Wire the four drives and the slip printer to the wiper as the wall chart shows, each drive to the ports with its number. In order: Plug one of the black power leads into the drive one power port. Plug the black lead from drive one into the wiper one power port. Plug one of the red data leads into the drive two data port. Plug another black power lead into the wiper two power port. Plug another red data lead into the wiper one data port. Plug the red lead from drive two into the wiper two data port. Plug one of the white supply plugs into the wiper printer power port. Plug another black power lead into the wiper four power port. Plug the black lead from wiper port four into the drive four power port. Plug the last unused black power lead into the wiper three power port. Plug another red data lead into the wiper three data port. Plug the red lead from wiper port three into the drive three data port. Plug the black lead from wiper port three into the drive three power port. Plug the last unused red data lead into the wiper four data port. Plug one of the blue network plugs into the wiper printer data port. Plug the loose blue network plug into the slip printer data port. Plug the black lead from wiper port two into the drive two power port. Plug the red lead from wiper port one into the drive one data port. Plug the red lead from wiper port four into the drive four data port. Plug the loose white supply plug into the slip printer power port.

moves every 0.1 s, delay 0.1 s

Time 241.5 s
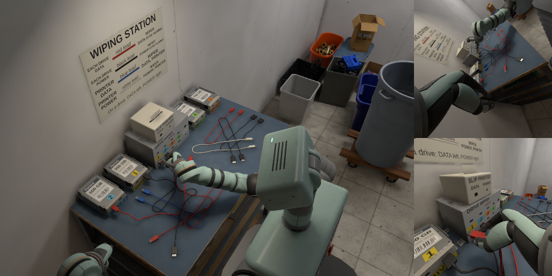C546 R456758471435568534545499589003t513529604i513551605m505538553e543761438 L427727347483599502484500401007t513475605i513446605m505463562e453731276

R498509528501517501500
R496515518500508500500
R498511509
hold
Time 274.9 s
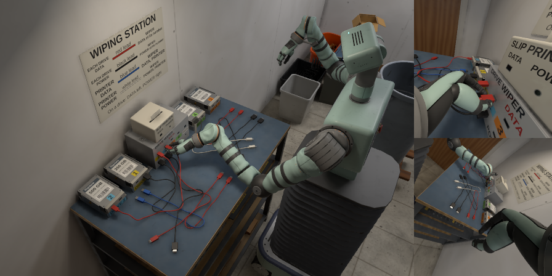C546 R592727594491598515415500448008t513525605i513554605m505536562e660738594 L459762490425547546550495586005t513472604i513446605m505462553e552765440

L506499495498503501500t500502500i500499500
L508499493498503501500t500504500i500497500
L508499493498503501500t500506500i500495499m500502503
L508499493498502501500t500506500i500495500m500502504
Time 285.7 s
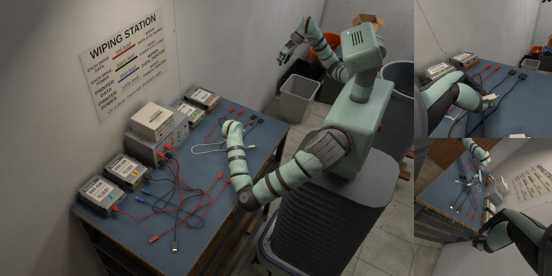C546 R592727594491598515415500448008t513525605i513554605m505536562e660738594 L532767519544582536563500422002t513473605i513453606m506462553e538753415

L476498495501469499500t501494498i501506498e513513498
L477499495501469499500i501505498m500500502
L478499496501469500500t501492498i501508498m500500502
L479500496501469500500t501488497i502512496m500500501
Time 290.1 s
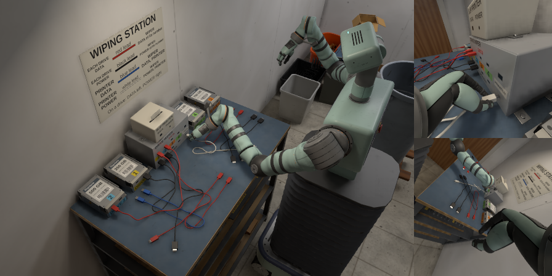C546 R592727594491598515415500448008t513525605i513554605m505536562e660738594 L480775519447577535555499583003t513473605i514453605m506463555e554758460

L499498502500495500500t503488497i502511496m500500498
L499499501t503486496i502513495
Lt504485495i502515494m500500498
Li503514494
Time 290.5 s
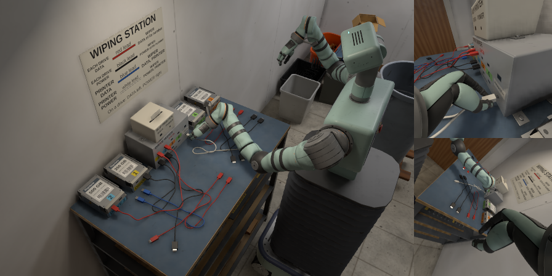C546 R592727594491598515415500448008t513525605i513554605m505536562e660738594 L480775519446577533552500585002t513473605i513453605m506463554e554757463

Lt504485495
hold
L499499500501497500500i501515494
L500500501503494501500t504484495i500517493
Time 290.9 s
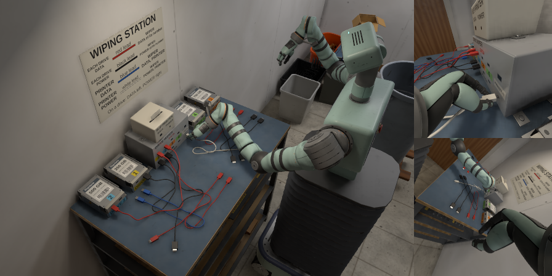C546 R592727594491598515415500448008t513525605i513554605m505536562e660738594 L479775519446577533551499586002t513472605i516453606m506463553e554757464

L500500503505491500500t505484494i501518492
L499499503507489498500t505485495i500516493e496489513
L498499503504492498500t506487496i499515493
L498499501499498500500i502513495
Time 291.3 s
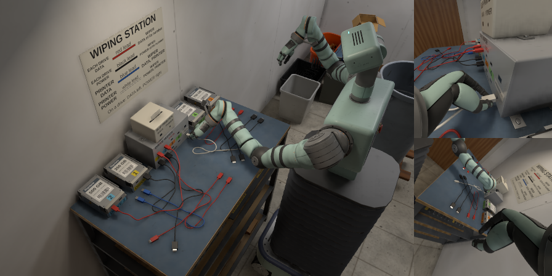C546 R592727594491598515415500448008t513525605i513554605m505536562e660738594 L480775520442576530539493592002t512472605i514453605m506463553e554754468

L498499501500498500500
L497499501504494498500t506486495i501514494
L497499501504494498500
L498499500502497499500t506486496i502513495
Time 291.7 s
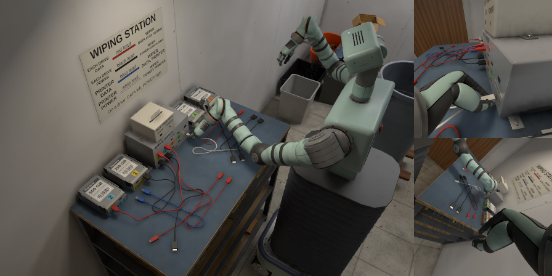C546 R592727594491598515415500448008t513525605i513554605m505536562e660738594 L479775520442576529533490594002t512472605i513453605m506463553e555752471

Lt507485495i503515494
Lt507482494i504518492
Li503519491
L497499499501504501500t508472487i506528484
L496499499502508501500t509465481i508533478
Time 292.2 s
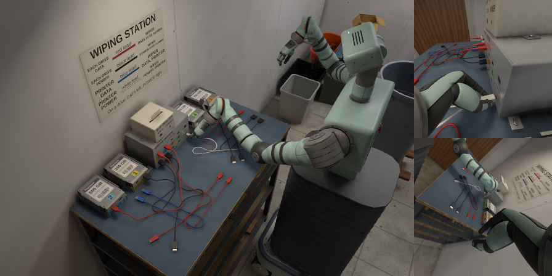C546 R592727594491598515415500448008t513525605i513554605m505536562e660738594 L480775521442576529533489594001t513472605i514453605m506463553e555753470

L496500499502508500500i507534477
L496500499502505500500e494503490
L495500500504499499500
L494500503505493497500
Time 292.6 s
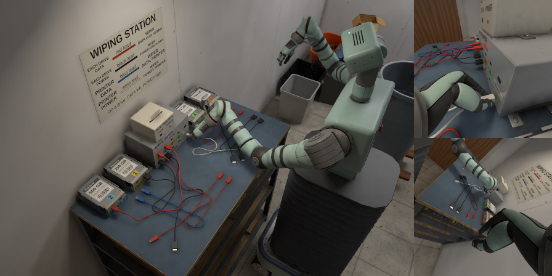C546 R592727594491598515415500448008t513525605i513554605m505536562e660738594 L479775520445575537541486590001t513471604i514454605m506463553e554755467

L494500504
L494501504499500501500i508533478
L494501503500499500500
L495500503504494498500e502490513
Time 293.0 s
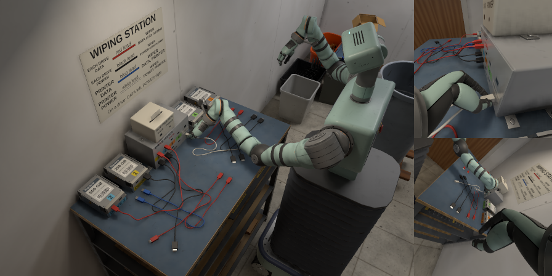C546 R592727594491598515415500448008t513525605i513554605m505536562e660738594 L478775521444575535536484592000t512471604i514453605m506463553e553752469

L495500504504494498500t506465480e504491514
hold
hold
Lt509468482
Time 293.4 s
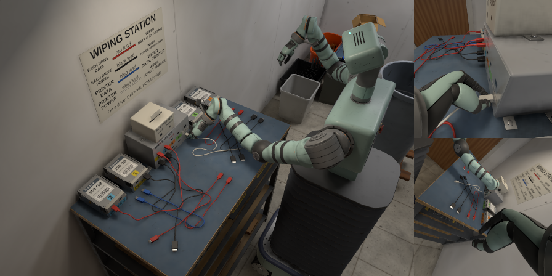C546 R592727594491598515415500448008t513525605i513554605m505536562e660738594 L478775521444575535530480593000t508468603i513452606m506463553e555751472

hold
L498501501498504501500
L500501500495509503500e496507487
L501501499493512505500
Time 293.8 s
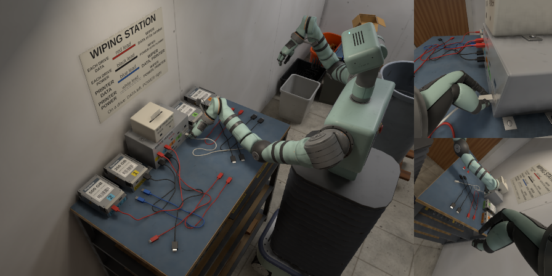C546 R592727594491598515415500448008t513525605i513554605m505536562e660738594 L478775521444575535534482592000t509468603i513451606m506463553e554752470

L503501498492513505500
L503501498494510504500
hold
hold
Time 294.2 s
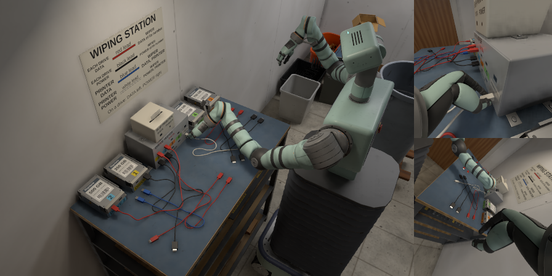C546 R592727594491598515415500448008t513525605i513554605m505536562e660738594 L478776521445575536548494587000t512469604i513452606m506463553e554756465

hold
L501498499
hold
hold
hold
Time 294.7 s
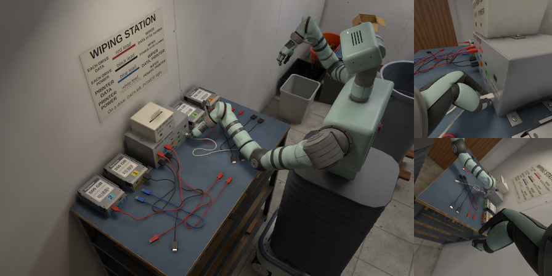C546 R592727594491598515415500448008t513525605i513554605m505536562e660738594 L478776521445575536549494587000t512469604i513452606m506463553e554756465

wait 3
Lt504468482i508535477
hold
Lt502479491i505523489
Lt500496499i500504499
Lt500501500i500499500
Lt500501500i500499500
Lt500502499i500499499
Lt500502499i500499499
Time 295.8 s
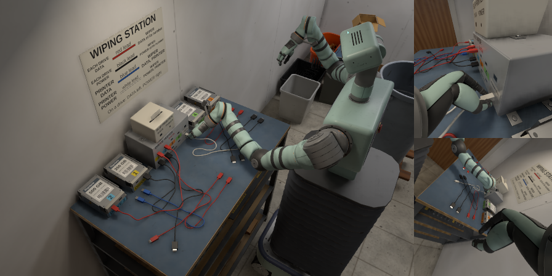C546 R592727594491598515415500448008t513525605i513554605m505536562e660738594 L478776521445575536549494587003t512471604i513449606m506463553e554756465

Lt500507500i499494499m500500502
L500498498i499493500m500500504
Lt501504501i500495500m500502505
Li500499500m499501506
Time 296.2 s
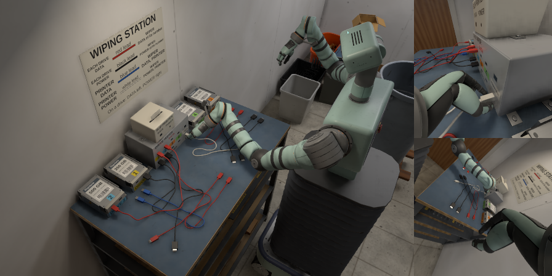C546 R592727594491598515415500448008t513525605i513554605m505536562e660738594 L478775521445575536549494587012t512477604i512443605m506463556e554756465

Lm499499504
Lm499499503
L501495498i500501500m500500502
L503486497m500500502
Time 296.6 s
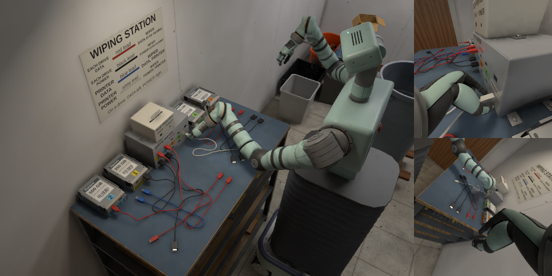C546 R592727594491598515415500448008t513525605i513554605m505536562e660738594 L478774521445575536549494587011t513477604i513443605m505463561e554756465

L505477496
L506470496e499497503
L506468495m500500501e497496504
L505472496e498495504
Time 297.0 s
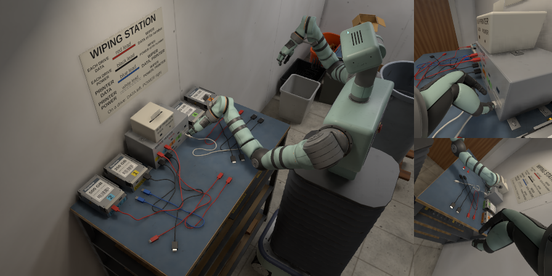C546 R592727594491598515415500448008t513525605i513554605m505536562e660738594 L481762519445575536549493587011t513477604i513443605m505463562e555756466

L504480497e497495503
L502490498
hold
hold
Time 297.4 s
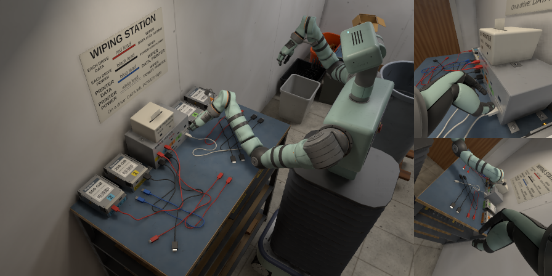C546 R592727594491598515415500448008t513525605i513554605m505536562e660738594 L482758519445575536549494587011t513477604i513443605m505463562e554755467

L499498496
L494490482498499501500
L487477458494498502500e487504481
L484465437491498504500e481505469
L487462432490498505500e482504467
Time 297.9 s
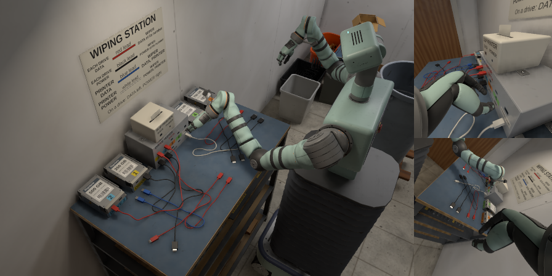C546 R592727594491598515415500448008t513525605i513554605m505536562e660738594 L478752507443576531547500588011t513477604i513444605m505463562e550757459

L493469446492498504500e487502474
L498483471495499502500
L500493491
hold
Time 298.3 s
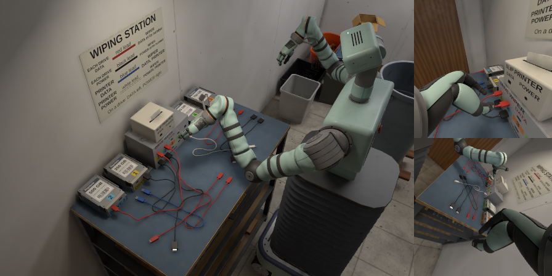C546 R592727594491598515415500448008t513525605i513554605m505536562e660738594 L474741488439576523546511588011t513477604i513444605m505463562e546757451

hold
hold
hold
hold
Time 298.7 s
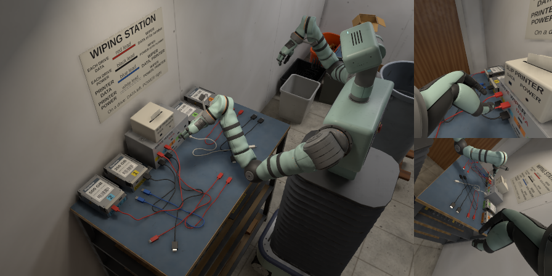C546 R592727594491598515415500448008t513525605i513554605m505536562e660738594 L474741488439576522546511588011t513477604i513444605m505463562e546757452

L501499497
hold
hold
L501498498500501500500
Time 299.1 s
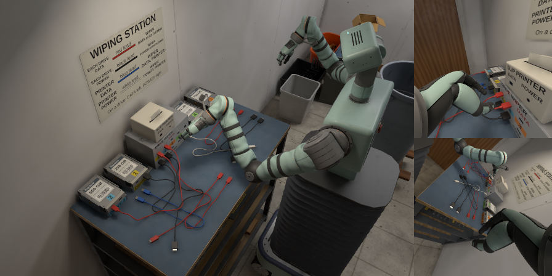C546 R592727594491598515415500448008t513525605i513554605m505536562e660738594 L475741488439576522546511588011t513477604i513444605m505463562e547758451

L505496494499507498500
L509494490498515495500
L511492487496523493500e497505477
L512491486495529492500e494503473
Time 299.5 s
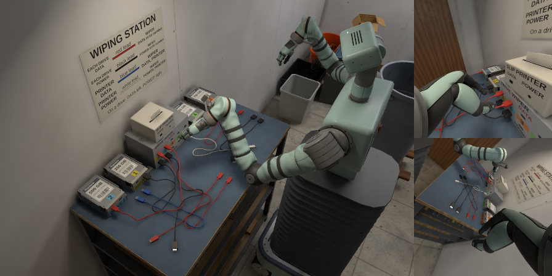C546 R592727594491598515415500448008t513525605i513554605m505536562e660738594 L478740485449580532564511576011t513477604i513444605m505463562e546759445

L512492487494532492500e494501475
L511492488492533493500e494499478
L510492489491533494500e492496480
L509493490491533495500e491494482
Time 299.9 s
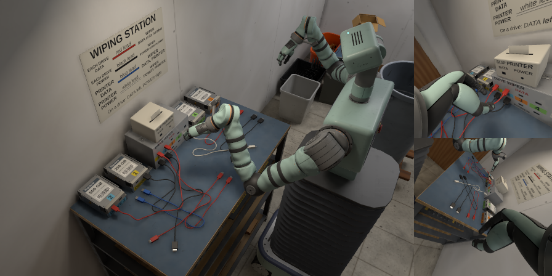C546 R592727594491598515415500448008t513525605i513554605m505536562e660738594 L483737481473588540591509541011t513477604i513444605m505463562e543759435

L509493491490533496500e490493485
L510492492490533497500e489491486
L509492492490533498500e488488482
L509493492490533500500e485483471
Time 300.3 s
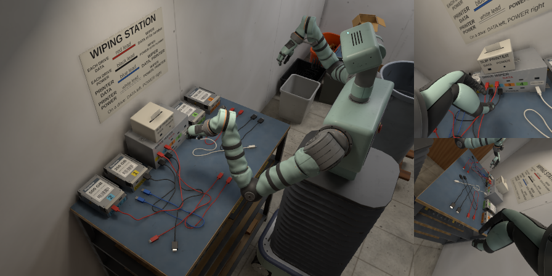C546 R592727594491598515415500448008t513525605i513554605m505536562e660738594 L488735477496594533599507490011t513477604i513444605m505463562e539756427

L510493492490533501500e487483472
L510494491490533502500e488483475
L511493492491533504500e490483477
L512493493491534505500e492486484
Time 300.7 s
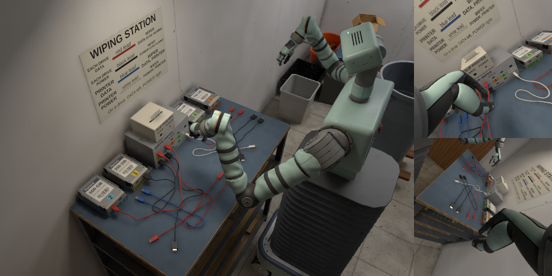C546 R592727594491598515415500448008t513525605i513554605m505536562e660738594 L493733473505599514578505437011t513477604i513444605m505463562e534748415

L512493492492533506500e494489492
L512493491493533506500e495489489
L513493491494533507500e496487485
L514493490495533508500e497490487
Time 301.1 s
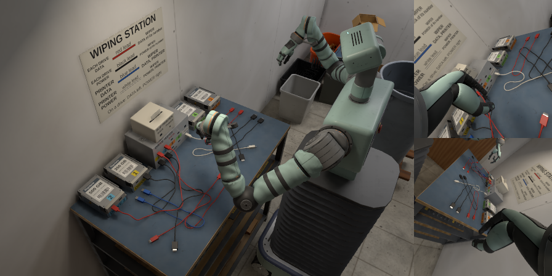C546 R592727594491598515415500448008t513525605i513554605m505536562e660738594 L497730470499600502542502409011t513477604i513444605m505463562e532743409

L515493489496532509500
L515492489498529508500e499490485
L514493490499524506500e500490484
L512495491499517505500e501492487
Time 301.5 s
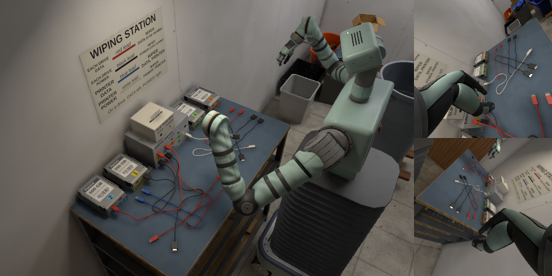C546 R592727594491598515415500448008t513525605i513554605m505536562e660738594 L503727465486599501497500400011t513477604i513444605m505463562e531740403

L507496495500509503500e500495492
L502497498500503500500e500498498
Le499499501
hold
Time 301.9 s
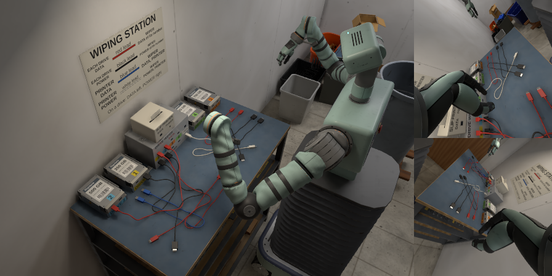C546 R592727594491598515415500448008t513525605i513554605m505536562e660738594 L505726463483598502485500401011t513477604i513444605m505463562e532738401

hold
B499505500
B498513500
B497522500
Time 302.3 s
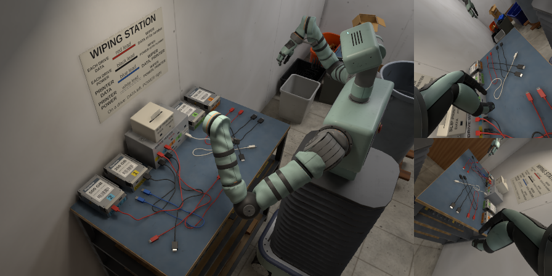C546 R591727593491599514415499448008t513525605i513554605m505536562e659738591 L505726463483599502485499401011t513477604i513444605m505463562e530738398

B496531500
B494539500
B493546500
L501499498 B492553501
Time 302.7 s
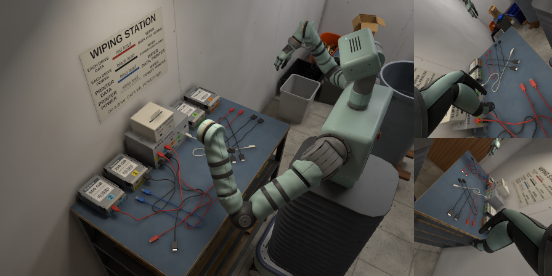C546 R583727576491598515415500448008t513525605i513554605m505536562e652738576 L497727446483599502485499401011t513477604i513444605m505463562e523738383

B491558501
B490562500
B490565500
B490567501
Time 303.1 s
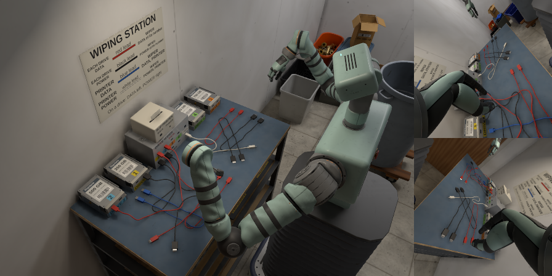C546 R572727551491598515415500448008t513525605i513554605m505536562e640738551 L486727421483599502485499401011t513477604i513444605m505463562e512738358

B490567501
B490566500
B491563500
B491560500
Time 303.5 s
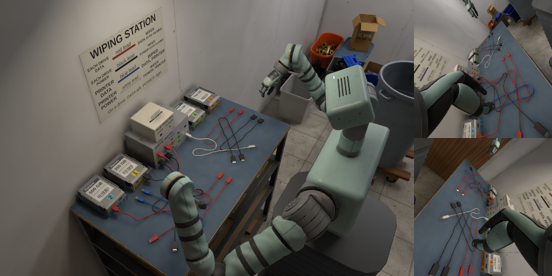C546 R560727527491598515415500448008t513525605i513554605m505536562e628738525 L474727396483599502485500401011t513477604i513444605m505463562e499738331

B492555501
B493549501
B494542500
B495534500
